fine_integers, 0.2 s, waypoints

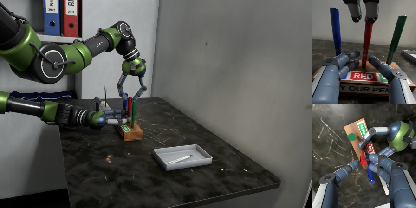R 569 202 902, -6 0 -100, -98 20 6, 20, tips 0 -19 145, 12 19 147, -12 17 146. L 559 199 817, 100 8 0, 8 -100 0, 18, tips 0 18 146, 12 -17 147, -12 -17 147. Base. Camera 347 -709 1161, 33 90 -29, 94 -31 9
56887,20151,90155,19615,-23927,-684,1996,0,-1925,14507,1151,1874,14664,-1152,1688,14637,55943,19878,81716,-21750,-877,-21780,1789,0,1828,14590,1152,-1681,14667,-1152,-1660,14650,0,0,0

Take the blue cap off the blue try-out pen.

56906,20304,91160,19609,-23921,-676,2322,0,-2097,14587,1151,1918,14663,-1151,1906,14717,55274,19761,81925,-21752,-876,-21778,1823,0,1863,14587,1151,-1710,14664,-1152,-1675,14647,-2,-15,-1
